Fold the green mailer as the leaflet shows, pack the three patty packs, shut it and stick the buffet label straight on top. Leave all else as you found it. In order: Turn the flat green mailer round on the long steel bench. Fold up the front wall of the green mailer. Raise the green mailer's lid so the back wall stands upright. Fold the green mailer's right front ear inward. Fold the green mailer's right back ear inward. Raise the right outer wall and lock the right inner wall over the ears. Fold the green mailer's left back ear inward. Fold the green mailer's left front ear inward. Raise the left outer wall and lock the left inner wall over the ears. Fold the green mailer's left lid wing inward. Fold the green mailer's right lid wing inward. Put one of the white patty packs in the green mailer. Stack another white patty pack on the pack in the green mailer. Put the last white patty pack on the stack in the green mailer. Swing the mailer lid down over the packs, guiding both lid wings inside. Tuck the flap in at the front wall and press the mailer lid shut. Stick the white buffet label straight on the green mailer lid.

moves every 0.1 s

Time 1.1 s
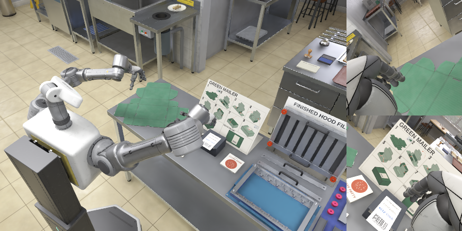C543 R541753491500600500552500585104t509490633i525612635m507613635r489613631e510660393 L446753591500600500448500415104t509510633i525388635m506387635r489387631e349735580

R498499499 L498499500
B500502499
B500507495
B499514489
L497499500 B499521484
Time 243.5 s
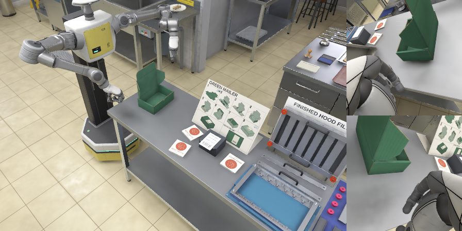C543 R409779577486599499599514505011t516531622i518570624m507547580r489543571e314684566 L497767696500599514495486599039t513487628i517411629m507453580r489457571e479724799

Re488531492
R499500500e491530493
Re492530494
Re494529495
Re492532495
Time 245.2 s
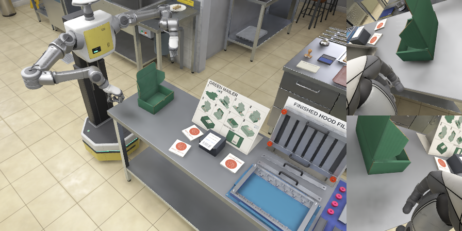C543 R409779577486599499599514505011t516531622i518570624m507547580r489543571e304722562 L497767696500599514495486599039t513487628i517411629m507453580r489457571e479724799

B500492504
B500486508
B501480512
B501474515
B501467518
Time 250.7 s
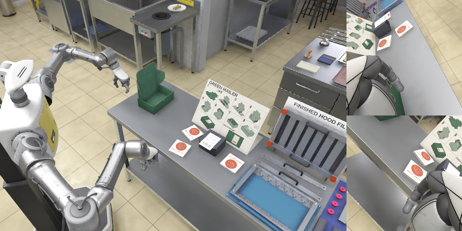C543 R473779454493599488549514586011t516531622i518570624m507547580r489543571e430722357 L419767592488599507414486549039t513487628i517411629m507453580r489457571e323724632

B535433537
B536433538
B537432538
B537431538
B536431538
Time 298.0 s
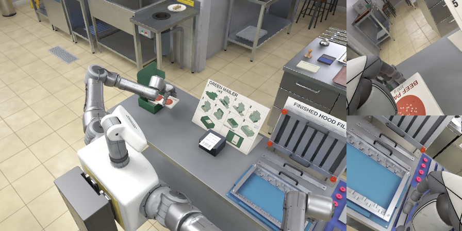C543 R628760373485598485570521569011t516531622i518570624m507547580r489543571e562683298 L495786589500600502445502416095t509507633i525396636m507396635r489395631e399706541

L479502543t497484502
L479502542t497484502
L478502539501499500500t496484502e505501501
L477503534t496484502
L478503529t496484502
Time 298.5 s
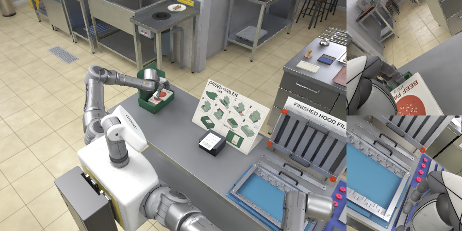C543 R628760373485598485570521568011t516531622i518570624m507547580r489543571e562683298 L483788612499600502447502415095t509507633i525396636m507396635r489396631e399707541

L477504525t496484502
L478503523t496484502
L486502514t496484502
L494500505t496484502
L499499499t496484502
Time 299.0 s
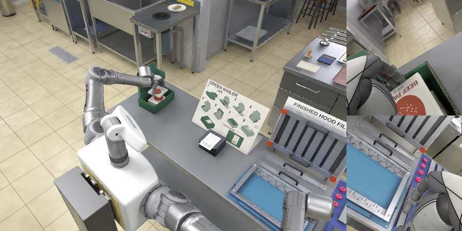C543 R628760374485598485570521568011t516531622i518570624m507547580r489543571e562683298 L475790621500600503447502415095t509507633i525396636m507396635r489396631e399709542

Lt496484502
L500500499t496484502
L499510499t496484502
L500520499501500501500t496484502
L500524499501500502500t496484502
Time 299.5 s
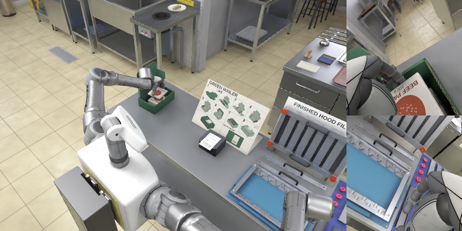C543 R628760373485598485570521569011t516531622i518570624m507547580r489543571e562683298 L474792621499600503447502415095t509507633i525396636m507396635r489396631e400711542

L500523499501500502500t496484502e511512503
L499518498t496484502
L499513498t496484502
L499509499t496484502r501504500
L500507499t497488502i499506501m500504500r501503500
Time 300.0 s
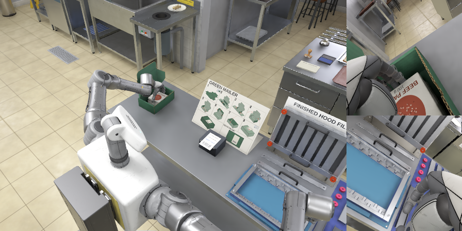C543 R628760373485598485570521569011t516531622i518570624m507547580r489543571e562683298 L475803621497600504447502415095t509507633i525396636m507396635r489396631e402716543

L500504499t499496501i500502500m500501500r500501500
Lt500500501i500499500m500499500r499499500
Lt500500501
Lt500499500i500499500m500499500r500498500
Lt500499500i500499500m500499500
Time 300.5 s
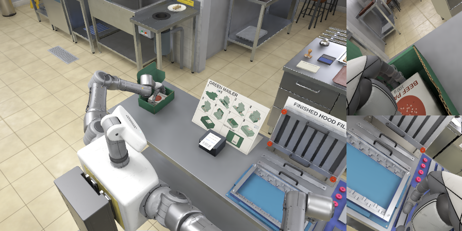C543 R628760373485598485570521569011t516531622i518570624m507547580r489543571e562683298 L475804621497600504447502415099t509510633i525395636m507394635r488395631e403717543

Lt500502499i500497500m500497500r500497500
Lt499506497i500492498m500491499r500492500
Lt499507496i500491497m500490498r500490498
Lt500504498
Lt500500501
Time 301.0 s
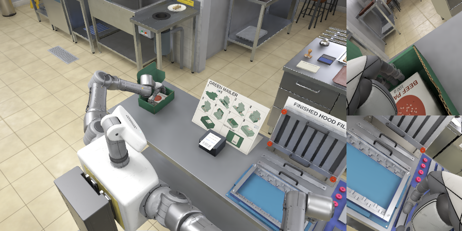C543 R628760373485598485570521569011t516531622i518570624m507547580r489543571e562683298 L475804621497600504447502415104t508516630i525385633m507384633r489384630e403717543

Lt500498501m499500500
hold
hold
hold
hold
L499497499
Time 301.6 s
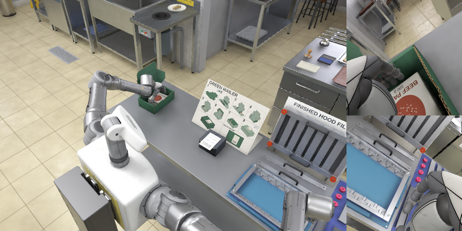C543 R628760373485598485570521569011t516531622i518570624m507547580r489543571e562683298 L475804621497600504447502415104t508514631i525384633m506384633r489383629e403717543

L499484499
L499470499
L502464496
L506467492
L515474484500500499500
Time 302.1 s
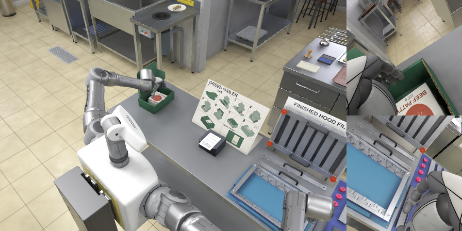C543 R628760373485598485570521568011t516531622i518570624m507547580r489543571e562683298 L476792620497600504447502415104t508514631i525384633m506384633r489383629e400710542

L523481476499500499500e505489500
L528485470498500498500
L528487470
L517492480
L506497492
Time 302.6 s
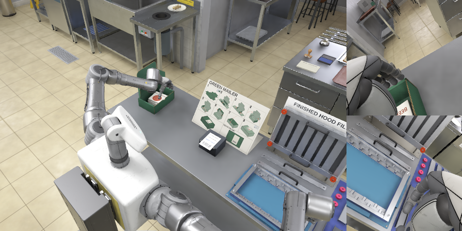C543 R628760373485598485570521569011t516531622i518570624m507547580r489543571e562683298 L488784607499600503447502415104t508514631i525384633m506384633r489383629e401706542

hold
hold
hold
L499499499
L500499498
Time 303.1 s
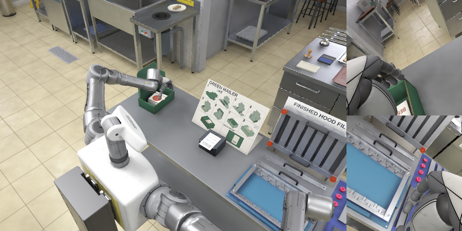C543 R628760373485598485570521569011t516531622i518570624m507547580r489543571e562683298 L489785607499600503447502415104t508514631i525384633m506384633r489383629e401706542

hold
L499499498
hold
hold
L499499500
R494502509500497500500t499497500i499503500 L497497491500504500500t500498502i500502502m500503502r500503502
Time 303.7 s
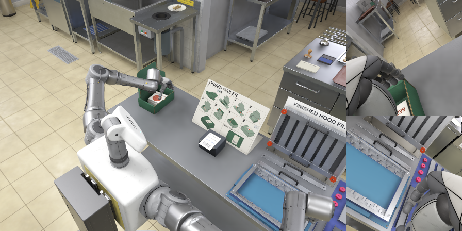C543 R628760373485598485570521568011t516531622i518570624m507547580r489543571e562683298 L489784607499600503447502415104t508514631i525384633m506384633r489383629e401706542

R484506526501492499500t499493500i499507500 L494493476499510501500t500498501i499500500m500501500r500504502
R477510539501488499500t498490500i498509500 L491489464498515502500t500492502i499504501m500503501
R474511543501486499500t499491500i499509500 L490488460498518502500t500498501m500502501
R475511543501486500500 L490489459498518502500t500496501i500503501m500502501e479484491
R475511543502486500500 L490489459498518502500t500503499i501497499m500500501e482484491
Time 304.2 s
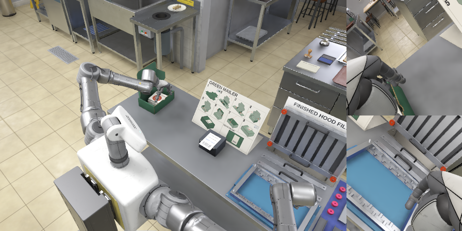C543 R619764389489598484557520580027t515521622i517581624m507547580r489543571e570690302 L485781592497600502430499429104t509509633i524392636m506387635r489387631e390700538

R475512543502487500500 L491489459497518502500t500501500
R475512543502487499500 L490489459497518503500
R475511543502487499500 L490489459497518503500i500496499
R474511543502486500500 L490488459497518503500
R475511543502486500500 L490489459498518502500
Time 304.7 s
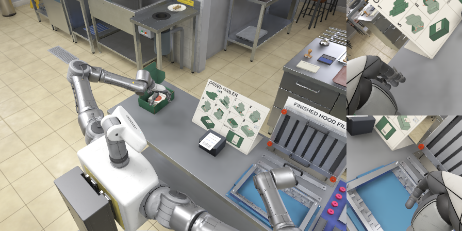C543 R605771414494599484534517593029t515520622i517582624m507547580r489543571e582702313 L480775570492600500410493457104t509510633i525389635m506387636r489387631e381694533

R476511543502486499500 L491489459498518502500
R475511542501487499500 L490489459497518503500
R475511542501487500500 L490488459497518503500
R475511543502487500500 L490488459497518503500
R475511543502486499500 L490489458498518503500
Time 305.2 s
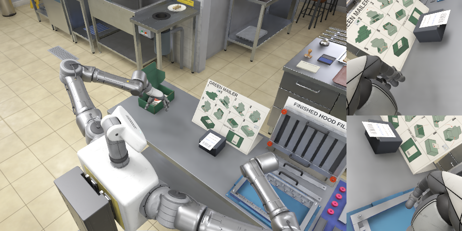C543 R594776435498599485513516598029t515520622i517582624m507547580r489543571e593717331 L476770551489599500402489484104t509510633i525388635m506387636r489387631e374691528

R480508533502489499500 L493491467498514502500
R489504516 L496495482
hold
L499498498499501500500
R500499498500500500500
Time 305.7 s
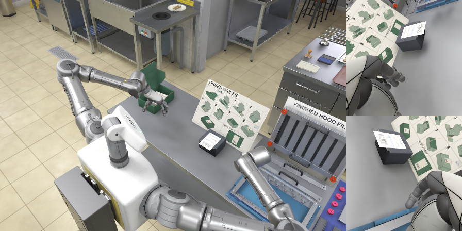C543 R588780446500599486501514599029t515520622i517582624m507547580r489543571e595722339 L474767540487599500401487501104t509510633i525388635m506387636r489387631e372690526

L500499499500500500500
hold
hold
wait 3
R500500498
hold
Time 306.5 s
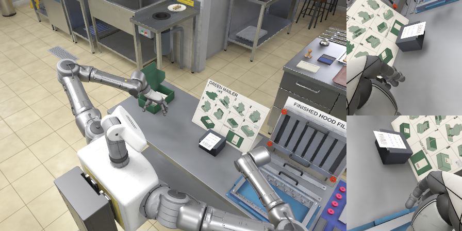C543 R588780446500599486501514599029t515520622i517582624m507547580r489543571e595722339 L474767540487599500401487501104t509510633i525388635m506387636r489387631e372690527

hold
hold
B499501499
B498504498
B495509496
B493514493
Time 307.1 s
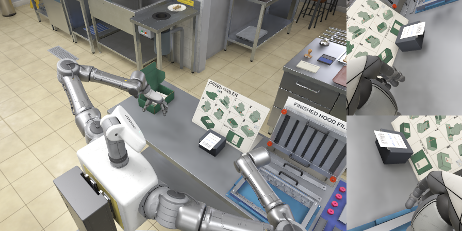C543 R587780445500599486501514599029t515520622i517582624m507547580r489543571e593722339 L473767541486599500401486501104t509510633i525388635m506387636r489387631e371690527

B490519490
B488524488
B485529486
B483533483
B481537481
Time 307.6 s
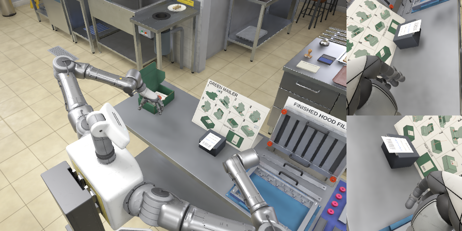C543 R575780443499599486506514599029t515520622i517582624m507547580r489543571e577722337 L466767544486599501401486506104t509510633i525388635m506387636r489387631e364690535

B479541479
B477546477
B475549475
B474553474
B472556472
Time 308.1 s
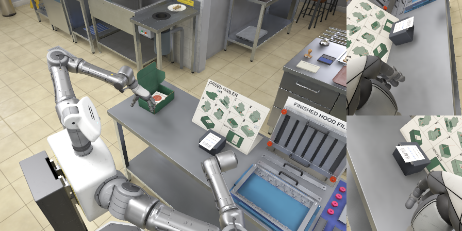C543 R556780441498599486513514598029t515520622i517582624m507547580r489543571e547722335 L455767550487599502402486513104t509510633i525388635m506387636r489387631e351690551

B471559470
B470561469
B469564468
B467565467
B466567466
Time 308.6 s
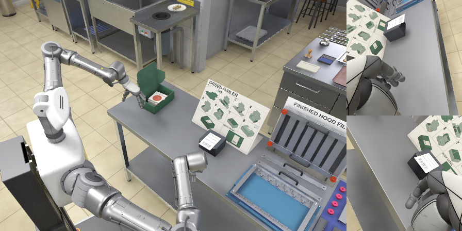C543 R525780441497599486525514596029t515520622i517582624m507547580r489543571e506722336 L438767561487599503404486525104t509510633i525388635m506387636r489387631e336690573

B466568466
B466570465
B466571465
B466571465
B466570465
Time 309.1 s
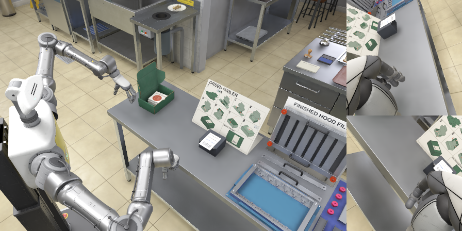C543 R496780444495599487536514592029t515520622i517582624m507547580r489543571e461722344 L423767574487599505408487536104t509510633i525388635m506387636r489387631e322690600

B466569465
B466568466
B466568466
B468566467
B469564467
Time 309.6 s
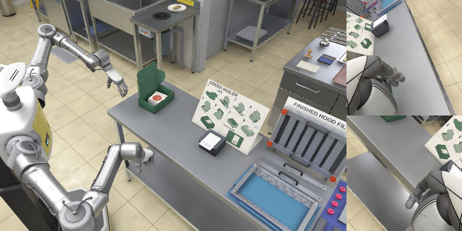C543 R462780453494599488548514586029t515520622i517582624m507547580r489543571e418722356 L408767591488599506413487548104t509510633i525388635m506387636r489387631e312690628

B470561469
B470559470
B472556472
B474553474
B475549476
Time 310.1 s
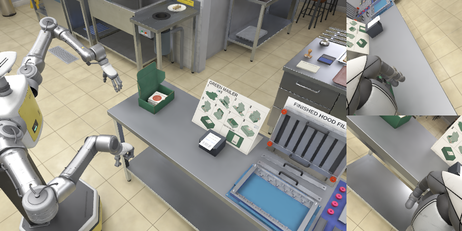C543 R437780463492599488557514581029t515520622i517582624m507547580r489543571e383722371 L398767606489599508419487557104t509510633i525388635m506387636r489387631e307690652

B477545477
B479541479
B481538481
B483533483
R499499499 B485528485
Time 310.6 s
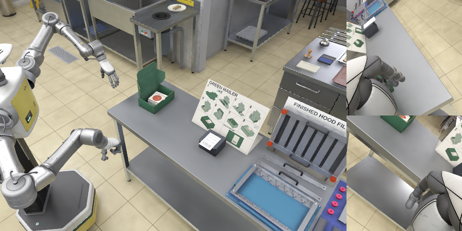C543 R422780470491599489563514577029t515520622i517582624m507547580r489543571e360722383 L392767616489599508423487562104t509510633i525388635m506387636r489387631e304690669

B488524488
B490519490
B493514493
B495509495
B498505498
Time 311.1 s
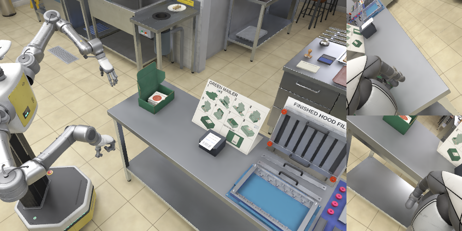C543 R413780475491599489565514574029t515520622i517582624m507547580r489543571e350722389 L389767621490599509425487565104t509510633i525388635m506387636r489387631e304690677

B499503498
B501507497
B501513494
B502519490
B502525487
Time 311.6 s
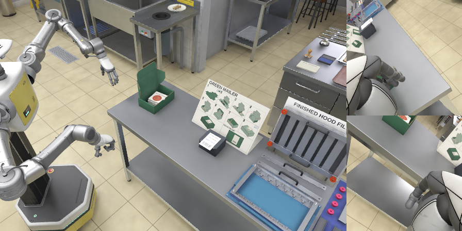C543 R413780476491599490566514573029t515520622i517582624m507547580r489543571e347722393 L391767622490599509426486566104t509510633i525388635m506387636r489387631e306690681

B503531485
B504537482
B505542479
B505546476
B506551474
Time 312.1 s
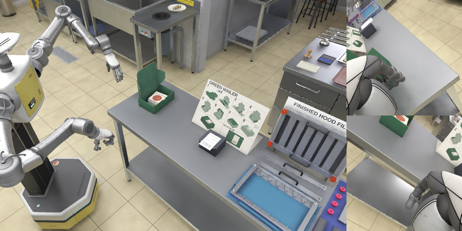C543 R410780487490599490572514568029t515520622i517582624m507547580r489543571e339722408 L399767635491599510431486571104t509510633i525388635m506387636r489387631e318690698

B506555472
B507560470
B507563468
B508567466
B508570465
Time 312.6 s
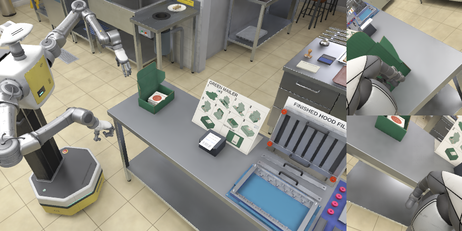C543 R407780503489599491579514560029t515520622i517582624m507547580r489543571e327722432 L412767651492599511440486579104t509510633i525388635m506387636r489387631e339690723

B509572464
B509574463
B509575462
B509576461
B510577461
